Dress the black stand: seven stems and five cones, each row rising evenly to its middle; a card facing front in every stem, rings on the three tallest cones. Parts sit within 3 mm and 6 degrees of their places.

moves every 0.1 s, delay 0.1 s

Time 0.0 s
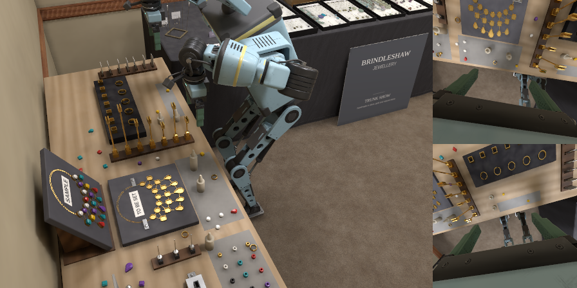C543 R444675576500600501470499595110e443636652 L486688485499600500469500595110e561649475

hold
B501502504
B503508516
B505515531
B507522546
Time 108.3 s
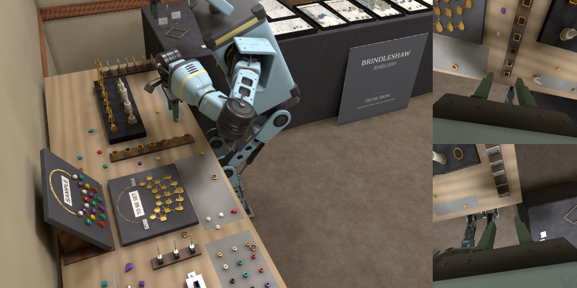C543 R430692670500600499465501593040e458661738 L464715519500600500462500593048e517676465

hold
B500501504
B499504517
B499507534
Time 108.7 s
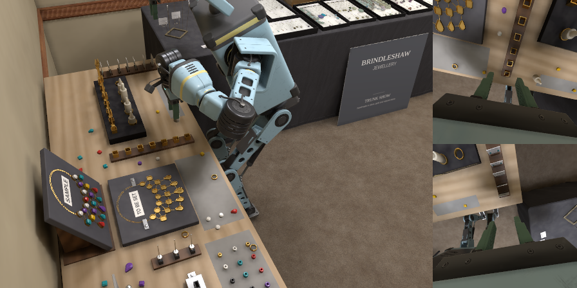C543 R430692669500600499464501593040e458661738 L465715518500600500461500592048e518676465

B498510549
B497512560
B497514565
B497513564
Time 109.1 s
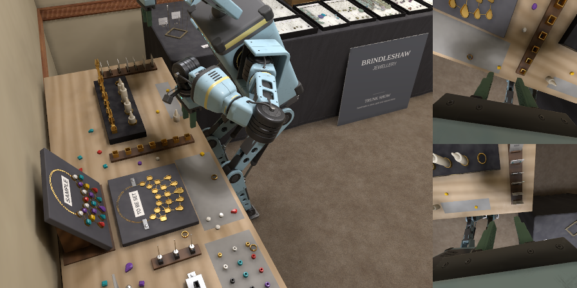C543 R425692648500600499450501586040e443661723 L482715505500600500448500585048e539676461

B497512558
B498510547
B499506531
B500502514
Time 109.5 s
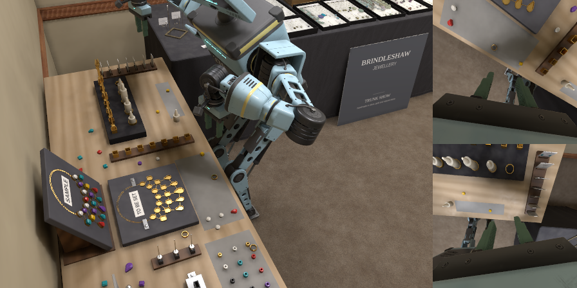C543 R423692624500600500436500577040e426661698 L504715493500600500434500575048e571676460

hold
hold
hold
hold
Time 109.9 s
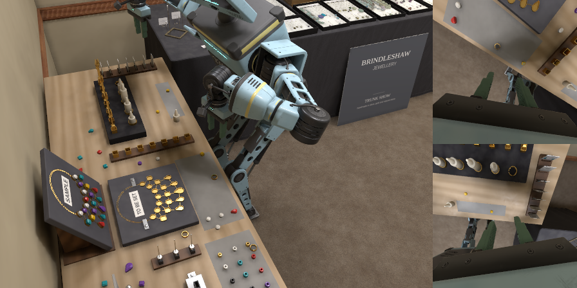C543 R422692624500600499436501577040e426661698 L504715493500600500434500575048e572676460

hold
hold
R505507491500501500508
R512514480500503500500
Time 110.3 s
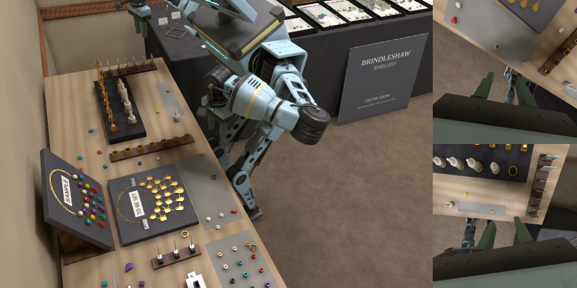C543 R422692624500600499436501577040e426661698 L504715493500600500434500575048e572676460

R518521470500504500500
R521525464500505500500
R523527462500506500500e484488463
R524527461500507500500e485486459
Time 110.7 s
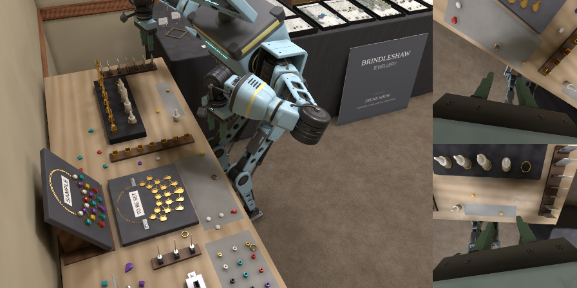C543 R431702610500600500441500581048e421659688 L504715493500600500434500575048e572676460

R524527461500507500500
R523527461500506499500
R523527461499506499500
R523527460499506500500e491499447
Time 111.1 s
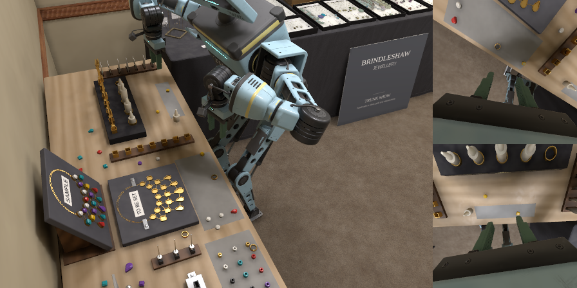C543 R442715592500600500450500587048e413654663 L504715493500600500434500575048e572676460

R523527461499506500500e495500446
R524528460500507500500e498501444
R523527461500507500500
R523527461499506500500
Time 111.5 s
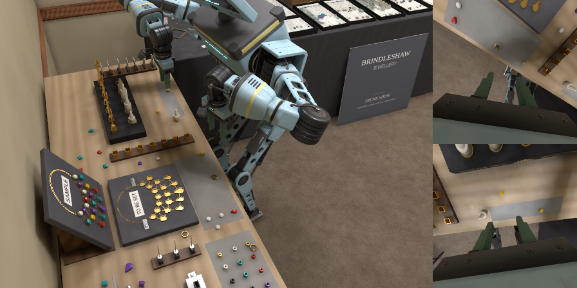C543 R451725577500600501458499591048e412654644 L504715493500600500434500575048e572676460

R522526463499505500500
R520524466499504500500
R514521477e508509469
R507518488
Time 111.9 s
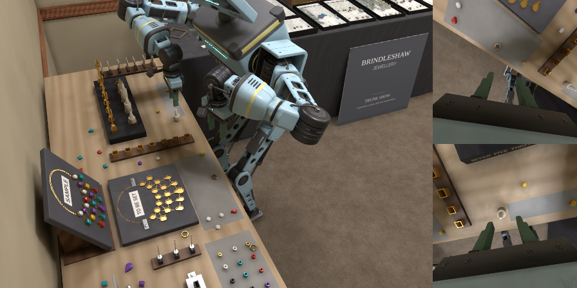C543 R461738561500600500464500593048e415660620 L504715493500600500434500575048e572676460

R502513496
R500508499
R499504500
R499502500
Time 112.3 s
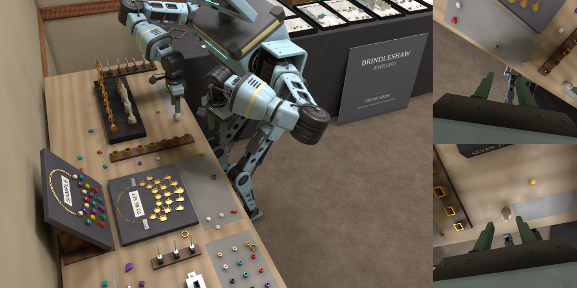C543 R462742560500600500464500593048e416663618 L504715493500600500434500575048e572676460

hold
hold
R500500500
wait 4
R500500501
hold
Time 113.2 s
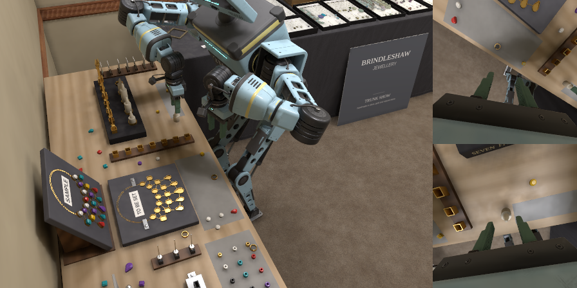C543 R462742560500600500464500593048e415663618 L504715493500600500434500575048e572676460

hold
hold
R499508501501501500500
R499517502
R499524502
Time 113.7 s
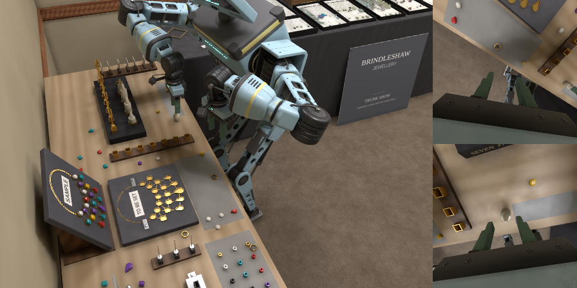C543 R461744561500600500465499594048e415665617 L504715493500600500434500575048e572676460

R499526501
R500522501
R500515500
hold
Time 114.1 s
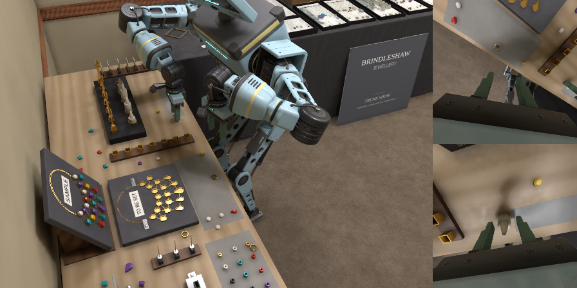C543 R461754561500600501465499594048e415671616 L504715493500600500434500575048e572676460

R500502500
hold
R500500500500500500460
R500499500500500500460
R500500500500500500460
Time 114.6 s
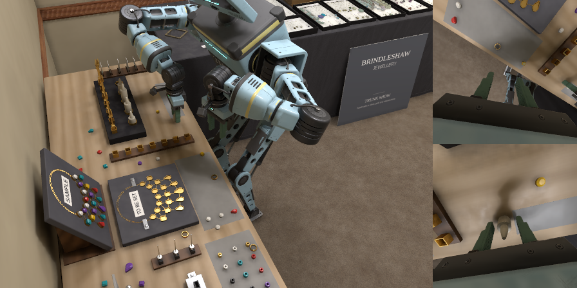C543 R461755561500600500465500594041e415671616 L504715493500600500434500575048e572676460

R500500500500500500466
hold
hold
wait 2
R499489501
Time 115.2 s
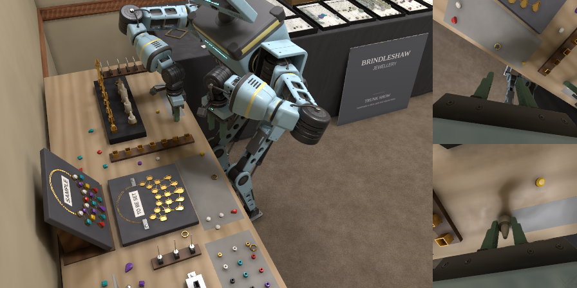C543 R461755561500600500465500594027e415671616 L504715493500600500434500575048e572676460

R496478504e499483509
R486472513
R475473522
R466479529
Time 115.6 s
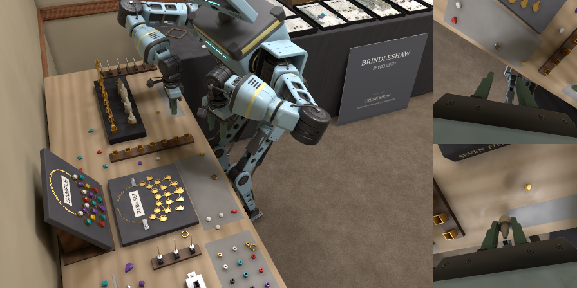C543 R455744566500600500465500594027e412664626 L504715493500600500434500575048e572676460

R463487533
R461492534e493497554
R460494534e497498553
R460494534500500500500e501499552
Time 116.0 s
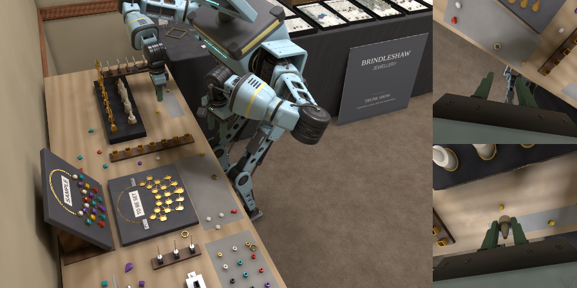C543 R438740581500600500465500594027e409662649 L504715493500600500434500575048e572676460

R461495535
R460494535
R460495535
R460494534e511503541
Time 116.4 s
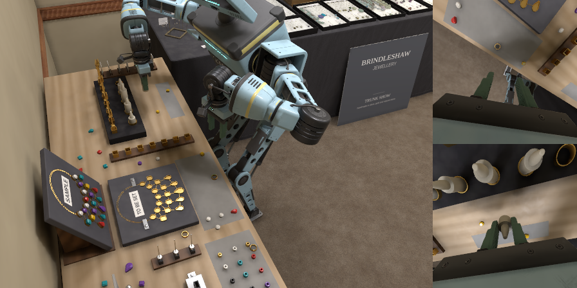C543 R421737596501600500465500594027e412665671 L504715493500600500434500575048e572676460

R459494533
R458495531
R457496530
R458500527
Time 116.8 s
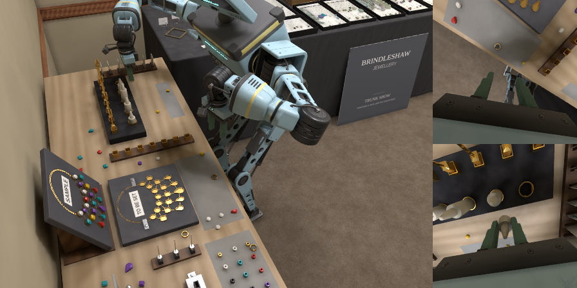C543 R403735610501600500465500594027e416667685 L504715493500600500434500575048e572677460

R462505523e505505512
R473511515e502502505
R484515508
R494514503
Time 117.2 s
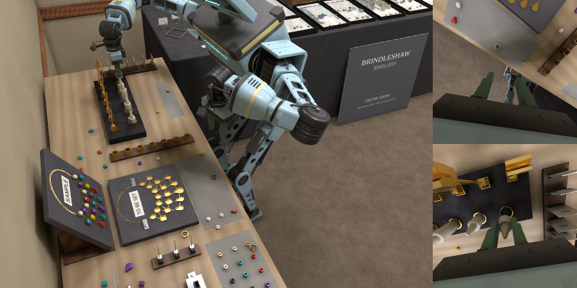C543 R391739617501600500465500594027e417669688 L504715493500600500434500575048e572676460

R499510501
R500504499
R500502499
R500501500
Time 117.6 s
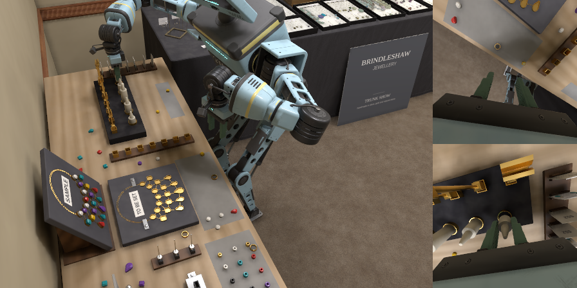C543 R390742617500600500465500594027e417670687 L504715493500600500434500575048e572676460

hold
hold
hold
R500506500
R500511500501500500500
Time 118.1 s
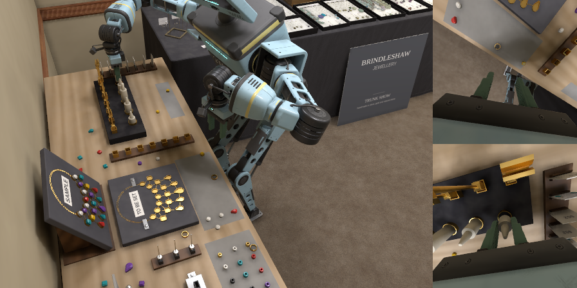C543 R390743617500600500465500594027e417671687 L504715493500600500434500575048e572676460

R500513500
R500510499
R500507500
hold
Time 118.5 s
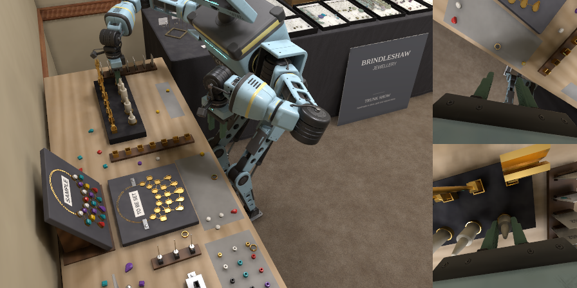C543 R390747617500600501465499594027e416672686 L504715493500600500434500575048e572676460

hold
R501500500500500500521
hold
hold
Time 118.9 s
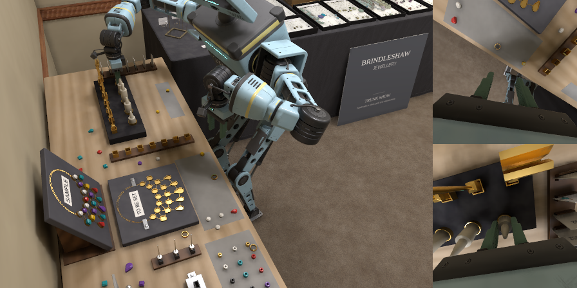C543 R391748617500600501465499594040e416672686 L504715493500600500434500575048e572676460

hold
R499498500
R499487500
R500474500
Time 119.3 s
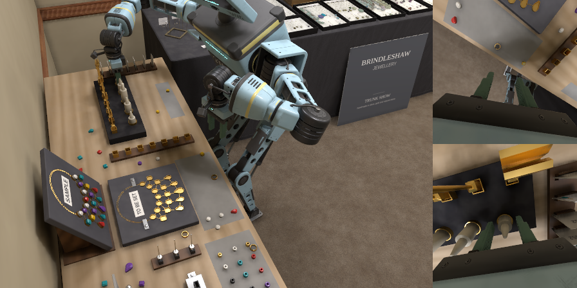C543 R390746617500600501465499594048e417672687 L504715493500600500434500575048e572676460

R500465501
R498463503500500500513
R490473511e505491506
R480486521e507496511
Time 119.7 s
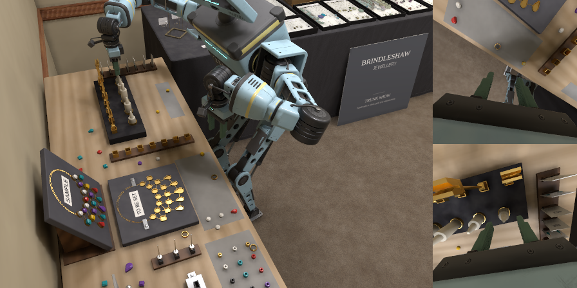C543 R389732618500600501465499594058e418669688 L504715493500600500434500575048e572676460

R472496530e507504513
R467501536e507506513
R464505538e506506511
R465508537500499501500e504507508
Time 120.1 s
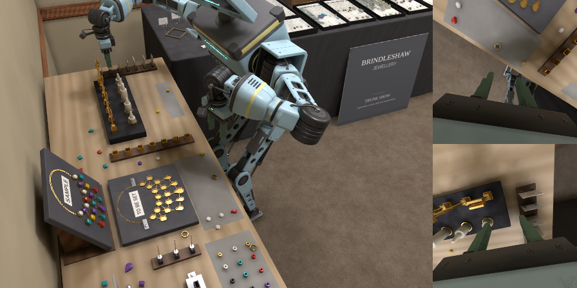C543 R375731634501600501465500594061e421670694 L504715493500600500434500575048e572676460

R470510532e503507506
R476511526500500501500e501506503
R486513515e500502500
R495515505e499502499
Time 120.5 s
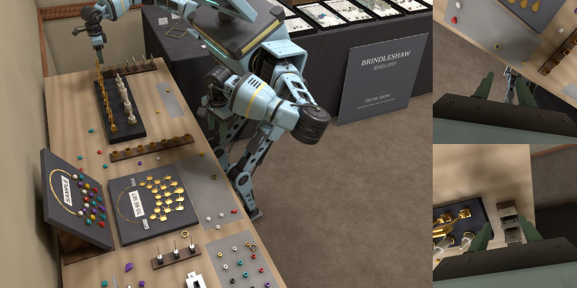C543 R365736645500600500464500593061e422672696 L504715493500600500434500575048e572676460

R499512500500500500500
R500507500
R500503500
hold
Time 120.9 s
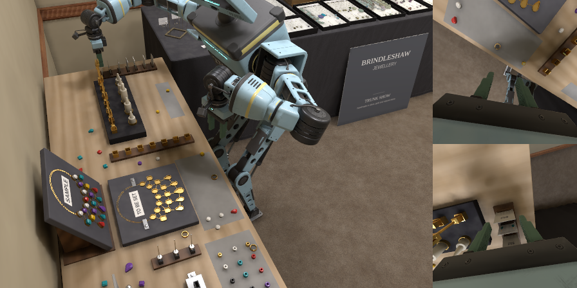C543 R364740645500600500464500593061e422673695 L504715493500600500434500575048e572676460

hold
R499508499500501500500
R498517499
R499518499
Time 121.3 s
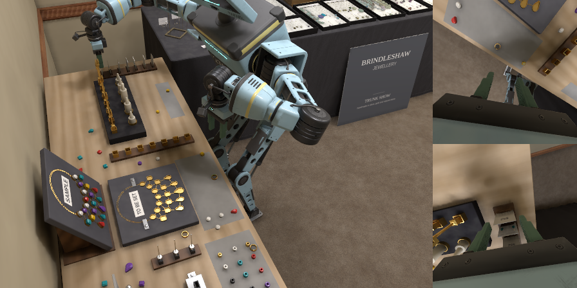C543 R364743644500600500465500594061e421674695 L504715493500600500434500575048e572676460

R500514500
R500508500
hold
hold
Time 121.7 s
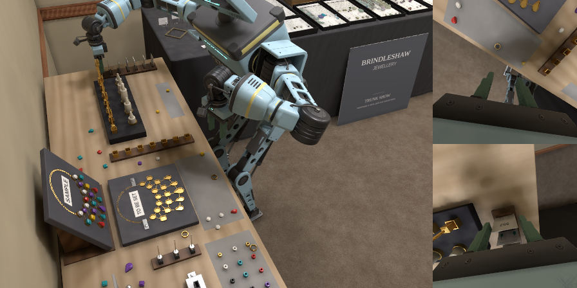C543 R364747644500600500465500594061e420675694 L504715493500600500434500575048e572676460

R500500500500500500460
R500500500500500500460
R500500500500500500460
R500500500500500500490
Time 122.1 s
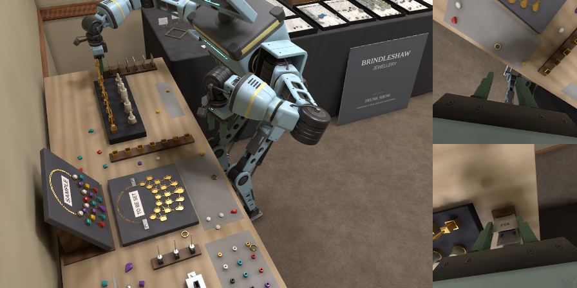C543 R364747644500600500465500594049e420675694 L504715493500600500434500575048e572676460

R500500500500500500490
R500500500500500500490
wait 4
R501487498
R503473495
R508463487
R514460478
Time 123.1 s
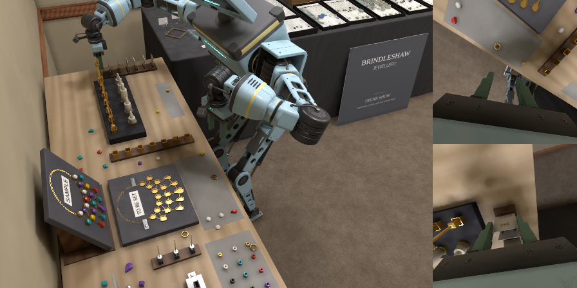C543 R365740643500600500465500594049e421673695 L504715493500600500434500575048e572676460

R518460470e496483490
R520463466e495482487
R522467463500500499500e494482484
R524472461
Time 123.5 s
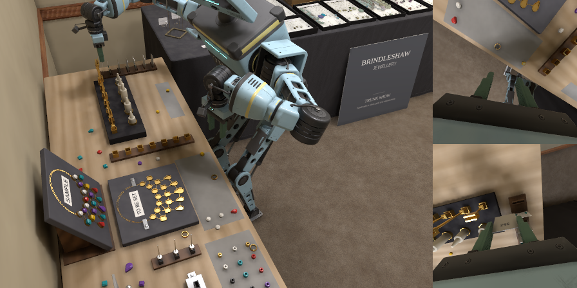C543 R373723630500600500465499594049e419665690 L504715493500600500434500575048e572676460

R525477458
R526481456
R526485455
R527487455500500499500e493484470
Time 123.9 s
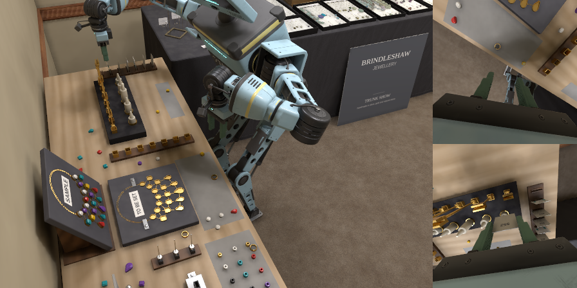C543 R384713611500600501465499594049e416660679 L504715493500600500434500575048e572676460

R527488455e494483467
R527489454e495484465
R527491454
R527492454
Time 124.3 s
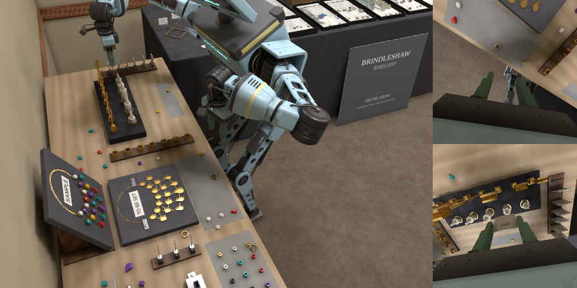C543 R395708592501600501465499594049e414653664 L504715493500600500434500575048e572676460

R527493453500499499500
R526493453e501490458
R521493451e504490455
R515492449e506493452
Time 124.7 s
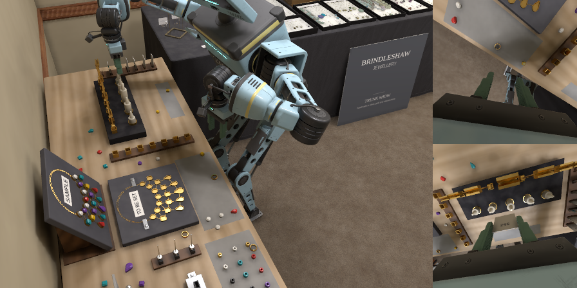C543 R407705571501600501464499593049e414649645 L504715493500600500434500575048e572676460

R506493448e508498449
R497493448499500499500e511500448
R488494450e513505447
R483496454
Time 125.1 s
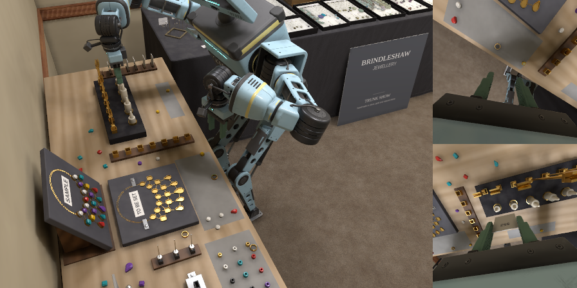C543 R408702549503600501464500593049e419649622 L504715493500600500434500575048e572676460

R484505464
R488515474
R491524485
R494527492
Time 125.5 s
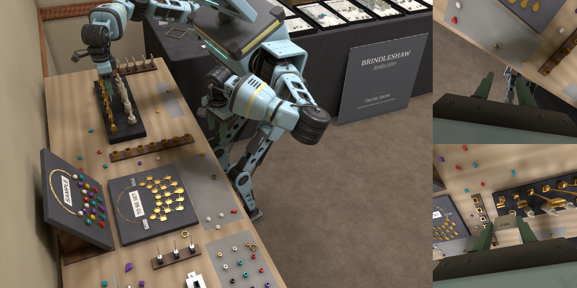C543 R403706534503600501464500593049e423656608 L504715493500600500434500575048e572676460

R497520497
R499511499
R500505500
R500503500
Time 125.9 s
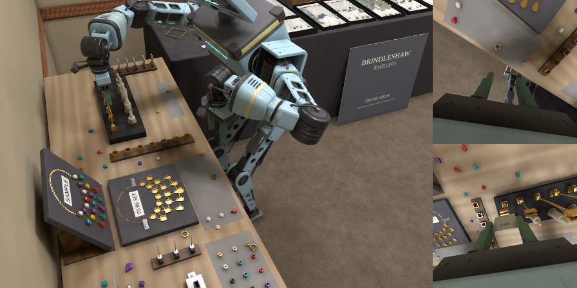C543 R402713533502600501464500593049e422659607 L504715493500600500434500575048e572676460

hold
hold
hold
R500501500
R500504500500500501500
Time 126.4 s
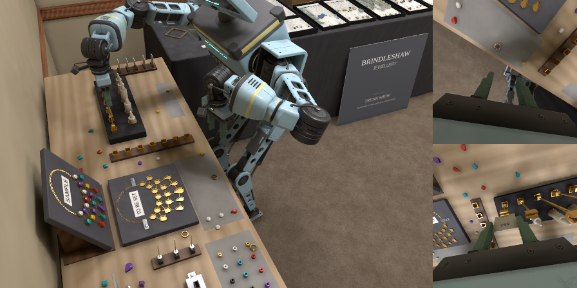C543 R402714533502600501464500593049e422659607 L504715493500600500434500575048e572676460

R500506500
R500506500500500501500
R500505500
R500505500
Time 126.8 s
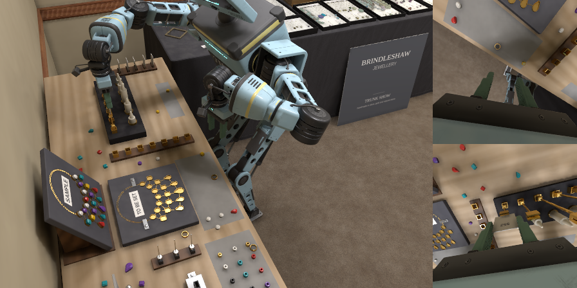C543 R402716533501600500464500593049e422659607 L504715493500600500434500575048e572676460

R500506500
R500506500
R500506500
R500505500
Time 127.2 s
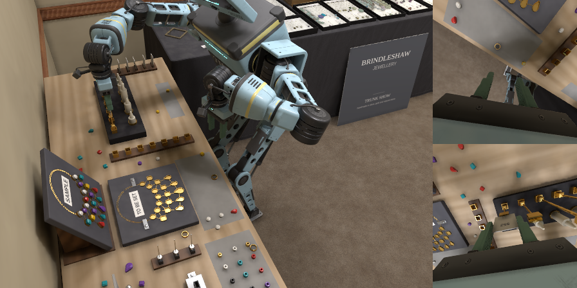C543 R402719533501600500464500593049e421661607 L504715493500600500434500575048e572676460

R500503500
hold
hold
R500501500500500500512
R500498500
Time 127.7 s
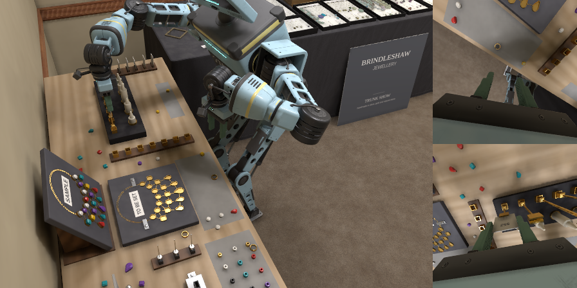C543 R402719533501600501464500593050e421661607 L504715493500600500434500575048e572676460

R501486501
R501473503
R504468512
R507472524
